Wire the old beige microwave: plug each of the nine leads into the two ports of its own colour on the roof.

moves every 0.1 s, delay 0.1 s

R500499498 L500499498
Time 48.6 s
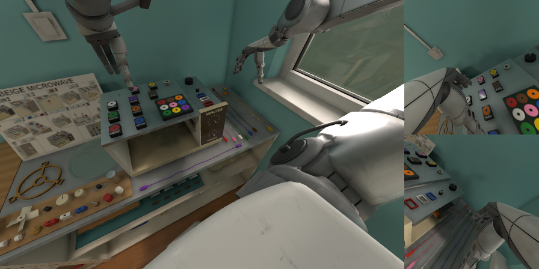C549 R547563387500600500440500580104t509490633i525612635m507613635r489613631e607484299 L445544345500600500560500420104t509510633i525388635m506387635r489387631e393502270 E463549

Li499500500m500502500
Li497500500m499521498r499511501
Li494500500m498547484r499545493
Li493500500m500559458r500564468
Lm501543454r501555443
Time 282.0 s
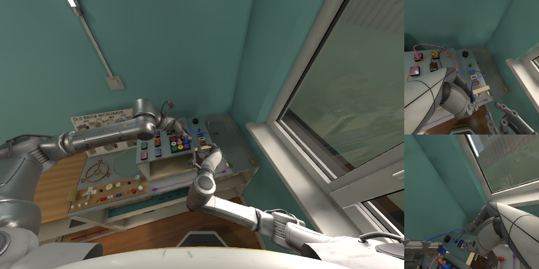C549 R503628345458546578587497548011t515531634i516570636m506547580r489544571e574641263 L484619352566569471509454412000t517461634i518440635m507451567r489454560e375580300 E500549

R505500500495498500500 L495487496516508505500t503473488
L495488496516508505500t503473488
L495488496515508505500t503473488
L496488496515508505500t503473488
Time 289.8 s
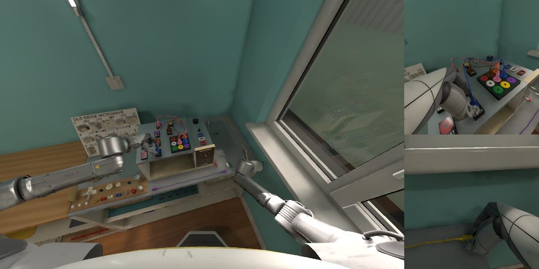C549 R592713371509582557599500484004t516534635i517561636m506547580r489544571e583637270 L439648355545589502500502400015t515472634i516427634m507453579r489456570e357585266 E500549

Rt501505499i501496499 Lt500499500i500500501
Rt501511496i502489496m501500498r500500498 Lr500501501
Rt502517494i503483494m501500496r500500497 Li500503500
Rt502517494r500500497
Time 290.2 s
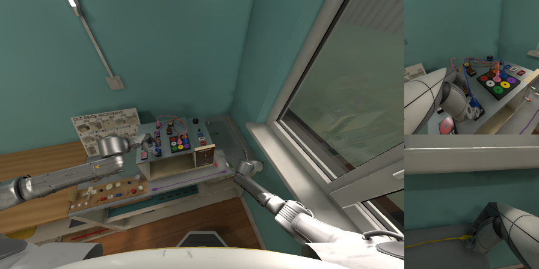C549 R593713371509582557599500484001t516535635i518559635m507547578r489544570e583637270 L439647355545589502500502400015t515471634i516427635m507453580r489457571e357585266 E500549

Rt502519494i503484494m500500497r500500497
Rt502519494i502484493m500500497r500500497 L501498499
Rt502518494m500500497r500500497 L501495499
Rt502519494m500500497r500500497 L500491500
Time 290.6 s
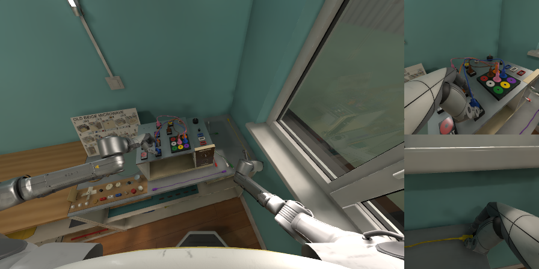C549 R593713371509582557599500484001t516535634i518558635m507547574r489544566e583637270 L439647355545589502500502400015t515471634i516427635m507453580r489457572e356585265 E500549

Rt502519494m500500497r500501497 L500490500
Rt502519494m500500497r500501497 L500490500
Rt502519494m500500497r500501497 L501493500
Rt502519494m500501497
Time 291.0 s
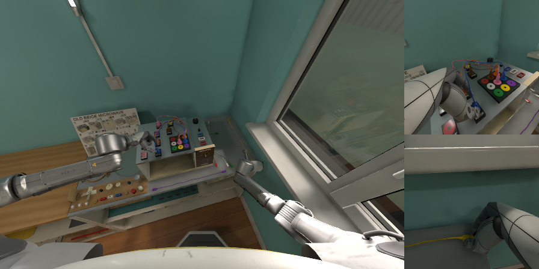C549 R593713371509582557599500484001t516535634i518558635m507547570r489545562e583637270 L439643355545589502500502400015t515471634i516427635m507453580r489457572e356582266 E500549

Rt502519494i503485494r500501498
Rt502519494m500501498 L501499499
Rt502519494m500501499r500502499
Rt502519494
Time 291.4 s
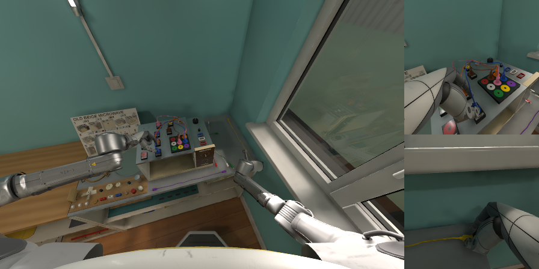C549 R593713371509582557599500484002t516536634i519558635m507548568r489546560e583637270 L439643355545589502500502400015t515471634i516427635m507453580r489457572e356582266 E500549

Rt502519494 Lt500499500
Rt502519494 Lt501496500i500504500
Lt501495500
Lt501495500i500504500
Lt501496500i501505500
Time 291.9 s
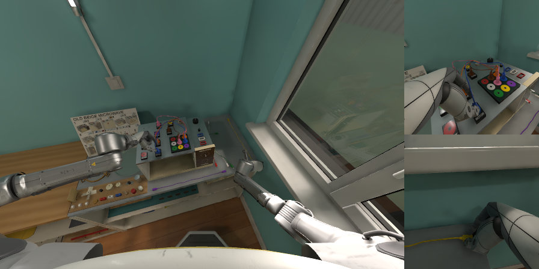C549 R593713371509582557599500484002t516536634i519558635m507549568r489547560e583637270 L439643355545589502500502400009t516467634i516430635m507453580r489457572e356582266 E500549

Lt501496500
Lt501496500i501505500
Lt500501500i500504500
Lt500502500i500504500
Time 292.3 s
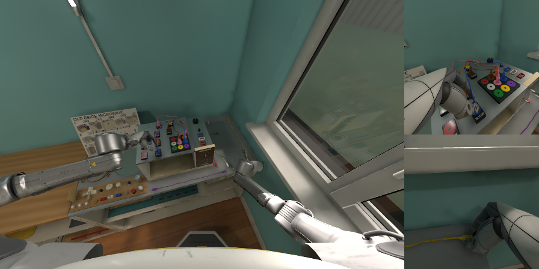C549 R593713371509582557599500484002t516536634i519558635m507549568r489547560e583637270 L439643355545589502500502400002t516463634i517435635m507453580r489457572e356582266 E500549

Lt500498499i500501499
Lt501490497i501507497m500500499r500499498
Lt500499500i500500501m500500501r500499500
Lt500499501i500500502
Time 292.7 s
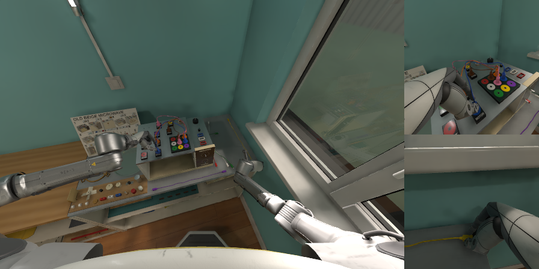C549 R593713371509582557599500484002t516536634i519558635m507549568r489547560e583637270 L439643355545589502500502400000t517460633i518440634m507453579r489456571e356582266 E500549

Lt500493498i501506498m500500499r500500499
Lt501486496i502513495m500500497r500500497
Lt501490498i501509497
Lt501490497m500500497r500500497
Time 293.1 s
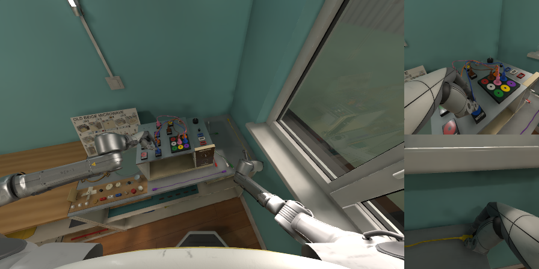C549 R593713371509582557599500484002t516536634i519558635m507549568r489547560e583637270 L439643355545589502500502400000t517459634i518441635m507453578r489456569e356582266 E500549

Lt501489497i502510497m500500497r500500497
Lt501488496i502512496m500500497
L501504498t501487496i502513495m500500497r500499497
L500510497t501487496m500500497r500499497e502505500
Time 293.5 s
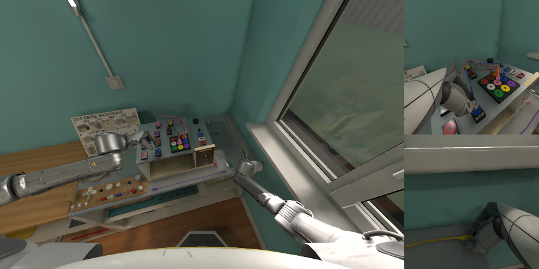C549 R593713371509582557599500484002t516536634i519558635m507549568r489547560e583637270 L439643355545589502500502400000t517458634i518441635m507453575r489456566e356582266 E500549

L500516496t501490497i502510497m500500497e503508499
L500518496t500493498i501507498m500500497r500499497
L499518496t501495498i501505498m500500497
L500517497t500497499i500504498m500500499r500499500
